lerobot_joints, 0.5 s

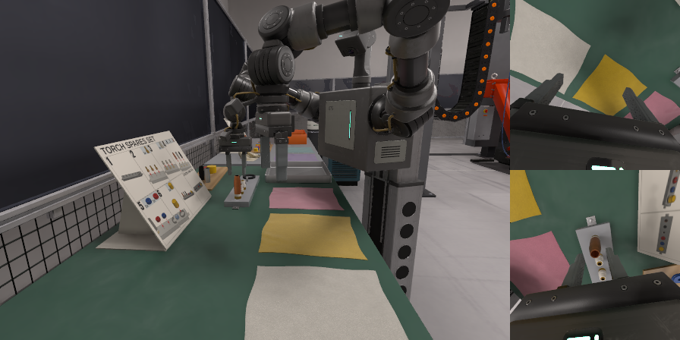R joints 115 -2 -112 86 -69 27 -73, 524 -4 123, 0 1 -100, 95 -32 0, 40. L joints -41 139 44 101 -74 33 140, 504 384 216, 0 0 -100, 0 -100 0, 110. Torso joints 677. Base. Camera 667 945 349, -21 -95 -23, -97 22 -3
{"right_j1.pos": 115.1, "right_j2.pos": -1.9, "right_j3.pos": -111.9, "right_j4.pos": 85.9, "right_j5.pos": -68.5, "right_j6.pos": 26.7, "right_j7.pos": -73.2, "right_grip.pos": 36, "left_j1.pos": -40.6, "left_j2.pos": 139.3, "left_j3.pos": 44.4, "left_j4.pos": 101.3, "left_j5.pos": -74.2, "left_j6.pos": 32.8, "left_j7.pos": 140.4, "left_grip.pos": 100, "t1.pos": 676.8, "forward.pos": 0.0, "left.pos": 0.0, "turn_left.pos": 0.0}

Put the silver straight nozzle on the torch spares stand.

{"right_j1.pos": 118.4, "right_j2.pos": 2.9, "right_j3.pos": -111.2, "right_j4.pos": 89.3, "right_j5.pos": -70.2, "right_j6.pos": 28.8, "right_j7.pos": -75.1, "right_grip.pos": 36, "left_j1.pos": -40.6, "left_j2.pos": 139.3, "left_j3.pos": 44.4, "left_j4.pos": 101.3, "left_j5.pos": -74.2, "left_j6.pos": 32.8, "left_j7.pos": 140.4, "left_grip.pos": 100, "t1.pos": 676.7, "forward.pos": 0.0, "left.pos": 0.0, "turn_left.pos": 0.0}
